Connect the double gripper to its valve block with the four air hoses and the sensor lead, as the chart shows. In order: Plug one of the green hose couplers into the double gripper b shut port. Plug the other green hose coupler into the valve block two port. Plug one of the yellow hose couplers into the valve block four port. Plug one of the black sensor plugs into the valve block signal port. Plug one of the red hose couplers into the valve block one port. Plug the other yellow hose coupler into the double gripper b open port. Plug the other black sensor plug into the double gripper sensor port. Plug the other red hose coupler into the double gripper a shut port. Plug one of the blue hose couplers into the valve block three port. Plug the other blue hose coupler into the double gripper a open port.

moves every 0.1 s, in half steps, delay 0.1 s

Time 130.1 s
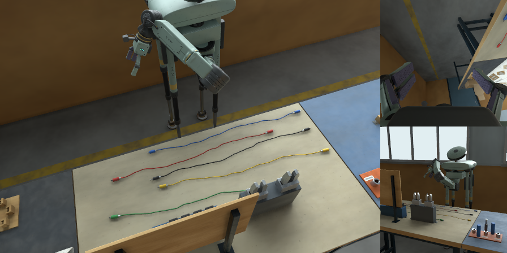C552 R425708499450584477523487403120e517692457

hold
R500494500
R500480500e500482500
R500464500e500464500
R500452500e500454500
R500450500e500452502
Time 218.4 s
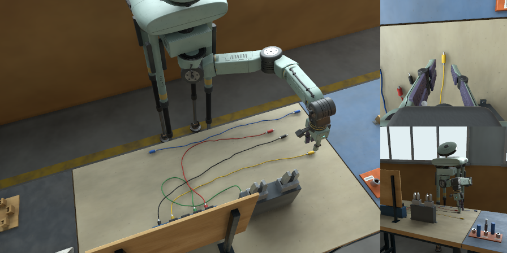C552 R620747411519598503524499403034e583702494

R500500500502500501500
hold
R498502499500500500500
R500502500
hold
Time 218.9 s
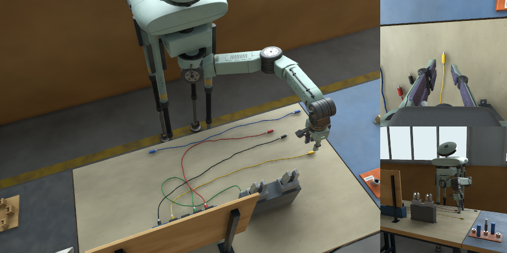C552 R620747411519598504524499403034e583703494

hold
R500508500
R500518500
R502534501
R502546499
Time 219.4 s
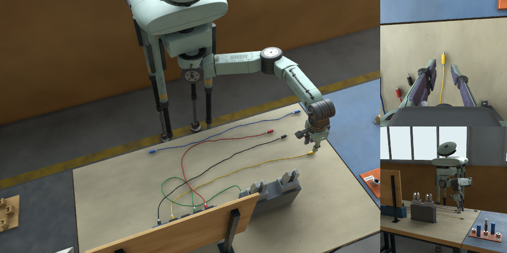C552 R620751411519598504524499403034e583705494

R502554499502498501500
R501552498e502518499
R500544500e502514501
R501532502
R502522501
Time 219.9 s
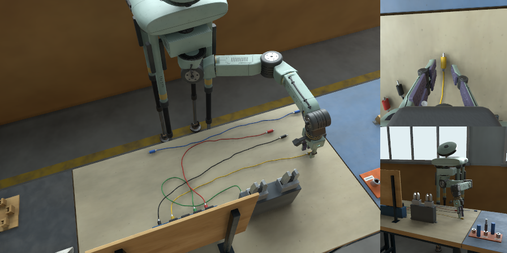C552 R621763411518598505525500403034e584710494

R500512500
hold
R498504499
R500504500500500500466
hold
hold
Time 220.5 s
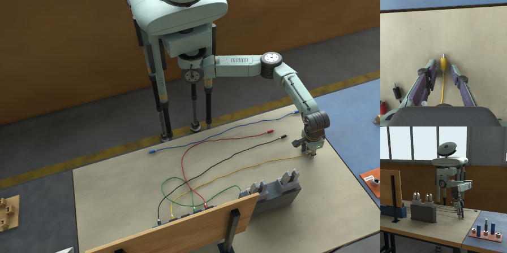C552 R621764411519598505525500403033e584711495

hold
hold
hold
hold
hold
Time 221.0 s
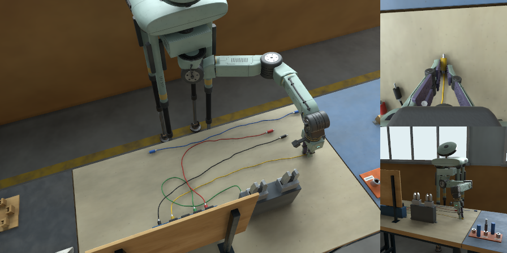C552 R621764411519598505525500403013e584711495

hold
hold
R499494498
R499486498
R497470497498502499500
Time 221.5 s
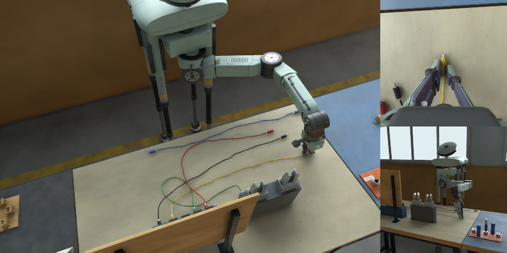C552 R620763411519598505525500403013e584710494

R492460498497504497500
R485454494491510494500
R476456490486516490500
R467460485483520487500e501484544
R459466481479522484500e501490550
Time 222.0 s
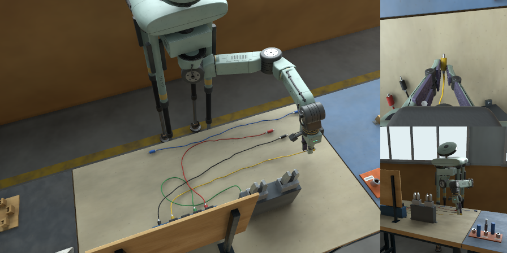C552 R615753409525597493514490401013e584707501

R456468480478526482500e501498550
R454470480478526482500e500500548
R456470480478524480500
R454466478479524478500
R454468480479524476500
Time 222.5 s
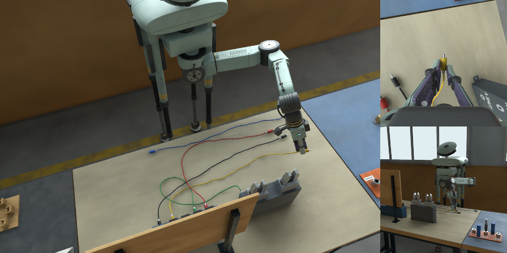C552 R604744403538587468488471405013e584706512

R454470480482524475500
R452472479484526475500e497498520
R446476476489526479500e497492510
R439482474494528482500e498490499
R429490471500530484500e500490485
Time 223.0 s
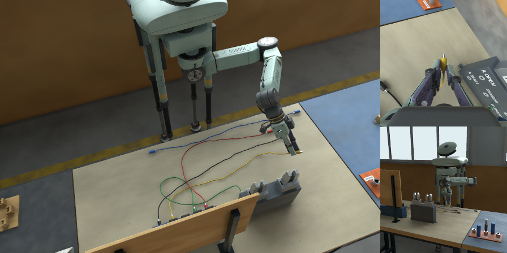C552 R590737397545573449460465415013e584705516

R421496469506534485500e500486475
R417498468510536486500e499482465
R419500469513536489500e498480460
R421500469515534489500e497478456
R427500472519530492500e494472451
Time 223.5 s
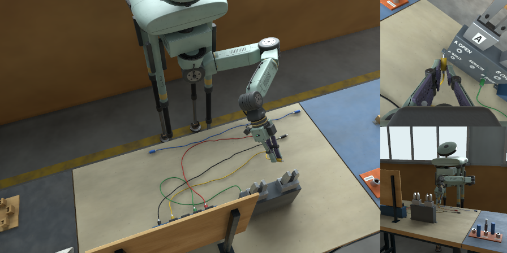C552 R569737389537573443432479429013e583700507

R432500476522528495500
R442500478527526501500
R445500481530524504500
R447498482532524504500
R447498482531524506500e480478433
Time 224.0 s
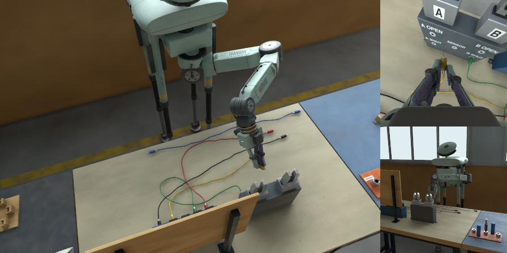C552 R553737384525586454417494444013e580694491

R447498480530524506500e478480432
R449498481529524508500e478486434
R449500481529524508500
R454502480525522509500
R463508474519520507500
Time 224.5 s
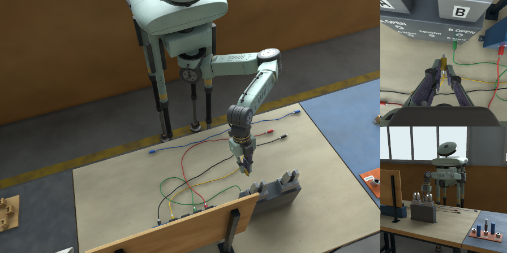C552 R540736379511596474407500463013e575691474

R477512469515516506500
R493516465509508504500
R501520465
R505518472500502500500
R505510481
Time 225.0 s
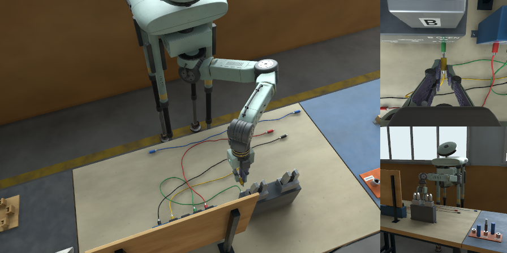C552 R538741371506598482405500470013e571695463

hold
hold
hold
hold
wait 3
R503502495500498500500
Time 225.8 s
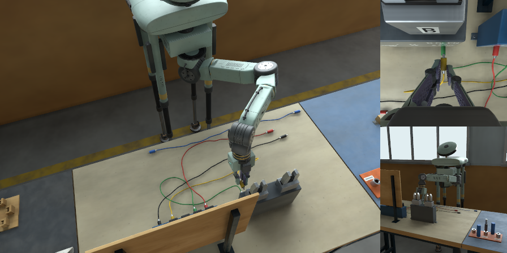C552 R538741369506598481404500471013e570695463

R505502487
R507502481502498501500e491496487
R508500479
R507500481500498500500
R505500483
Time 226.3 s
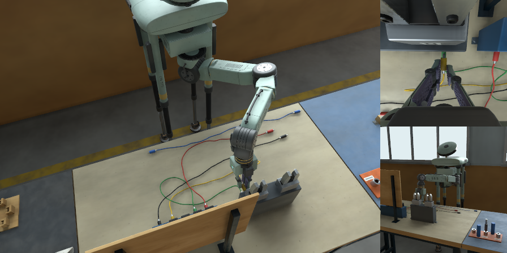C552 R540741365506598482405500469013e568695459

R504500485
R506500485
R506500485
R506500485
R507500481
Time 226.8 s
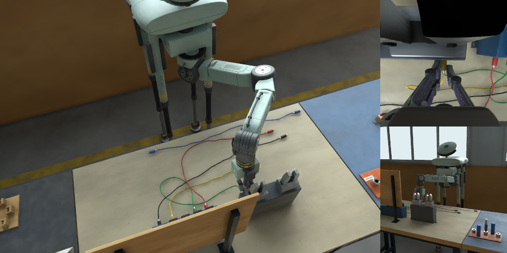C552 R540741363505599484405500469013e567696457

R508502479
R507502481
hold
R505502489
R503502497
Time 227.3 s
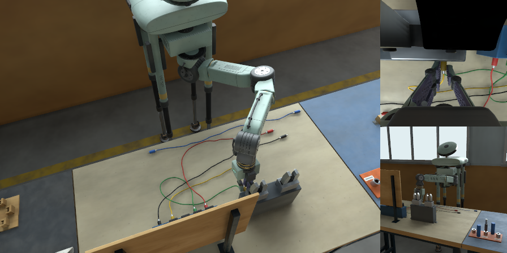C552 R540741362505599485405500469013e566696456

R502502499
hold
hold
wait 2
R500502500
R499502504
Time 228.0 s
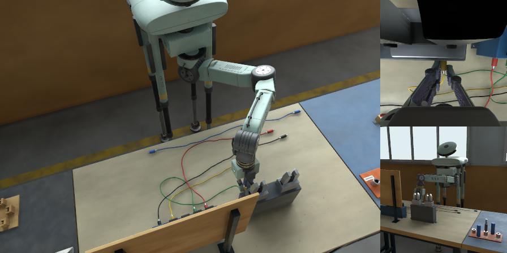C552 R540741363506598483405500469013e567696457

hold
hold
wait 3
R499502504500500500510
R499502502500500500509
hold
